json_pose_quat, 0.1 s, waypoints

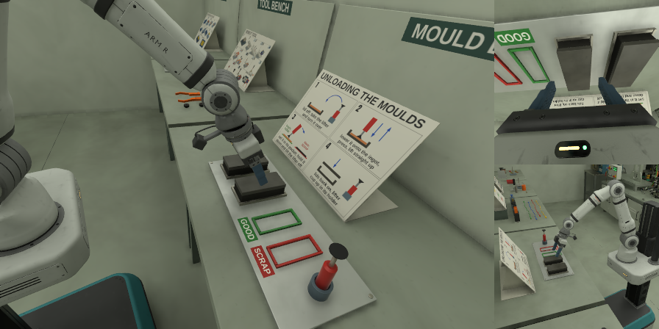R 570 -186 91, 42 -10 -90, 21 98 0, 78. Base. Camera 256 -567 452, 49 65 -58, 83 -54 9
{"arm": {"position": [0.570, -0.186, 0.091], "rotation": [0.219, 0.104, 0.970, -0.026], "gripper": 0.078}, "base": [0.000, 0.000, 0.000]}

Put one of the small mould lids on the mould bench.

{"arm": {"position": [0.589, -0.188, 0.056], "rotation": [0.218, 0.100, 0.971, -0.026]}, "base": [0.001, 0.000, 0.000]}
